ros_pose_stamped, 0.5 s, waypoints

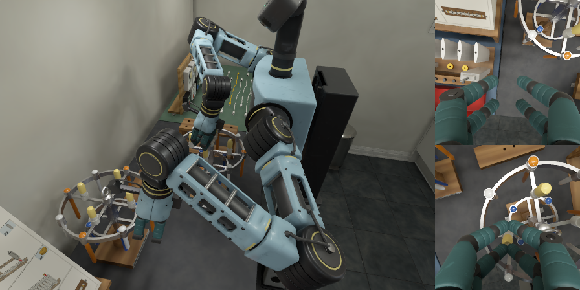R 270 72 309, 20 -5 -98, -26 -97 0, 0, tips 19 -5 131, 19 8 131, -19 6 131, -19 -7 131. L 300 440 351, 20 1 -98, 10 -100 1, 23, tips 18 19 131, 19 -19 131, -19 -19 131, -19 20 131. Base. Camera 123 759 854, 10 -78 -61, -99 -17 4
right_pose: {position: {x: 0.2698, y: 0.0717, z: 0.3089}, orientation: {x: 0.986, y: -0.131, z: 0.103, w: 0.013}}
right_gripper: {position: 0.0000}
right_thumb: {thumb_x: 0.0187, thumb_y: -0.0048, thumb_z: 0.1309}
right_index: {index_x: 0.0186, index_y: 0.0078, index_z: 0.1312}
right_middle: {middle_x: -0.0186, middle_y: 0.0057, middle_z: 0.1313}
right_ring: {ring_x: -0.0186, ring_y: -0.0068, ring_z: 0.1312}
left_pose: {position: {x: 0.2998, y: 0.4401, z: 0.3510}, orientation: {x: -0.994, y: -0.049, z: -0.100, w: 0.000}}
left_gripper: {position: 0.0226}
left_thumb: {thumb_x: 0.0183, thumb_y: 0.0194, thumb_z: 0.1308}
left_index: {index_x: 0.0186, index_y: -0.0194, index_z: 0.1305}
left_middle: {middle_x: -0.0186, middle_y: -0.0193, middle_z: 0.1306}
left_ring: {ring_x: -0.0186, ring_y: 0.0196, ring_z: 0.1307}
base: {forward: 0.0000, left: 0.0000, turn_left: 0.000}

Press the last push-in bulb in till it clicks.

right_pose: {position: {x: 0.2692, y: 0.0765, z: 0.2898}, orientation: {x: 0.986, y: -0.131, z: 0.103, w: 0.012}}
right_thumb: {thumb_x: 0.0187, thumb_y: -0.0012, thumb_z: 0.1301}
right_index: {index_x: 0.0186, index_y: 0.0027, index_z: 0.1294}
right_middle: {middle_x: -0.0186, middle_y: 0.0009, middle_z: 0.1293}
right_ring: {ring_x: -0.0186, ring_y: -0.0014, ring_z: 0.1290}
left_pose: {position: {x: 0.2996, y: 0.4399, z: 0.3511}, orientation: {x: -0.994, y: -0.049, z: -0.100, w: 0.000}}
left_gripper: {position: 0.0231}
left_thumb: {thumb_x: 0.0182, thumb_y: 0.0196, thumb_z: 0.1308}
left_index: {index_x: 0.0186, index_y: -0.0193, index_z: 0.1306}
left_middle: {middle_x: -0.0186, middle_y: -0.0196, middle_z: 0.1303}
left_ring: {ring_x: -0.0186, ring_y: 0.0197, ring_z: 0.1306}
